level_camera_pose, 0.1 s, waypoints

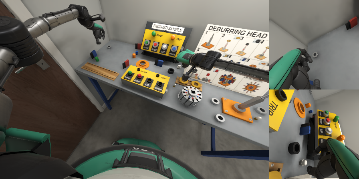R 294 389 471, 35 80 48, -65 -16 75, 19, tips 15 23 125, 15 70 125, 6 44 75, -10 40 66, -22 39 60. L -239 332 653, -1 100 -1, -15 -1 -99, 32, tips 15 -14 108, 16 -79 109, 6 -43 74, -10 -40 66, -21 -39 60. Base. Head 9 49. Camera 465, -1 82 57, 100 2 0
R573597368535580548435484575019t500500500i500500500m500500500r500500500l500500500 L440583413499600499485499401032t500500500i500500500m500500500r500500500l500500500 B500500500 E500500

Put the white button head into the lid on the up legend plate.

R573597368535581548435484574018i500499500 L440583413499600499486499401032t501500500m500500498r500500499 B500500501
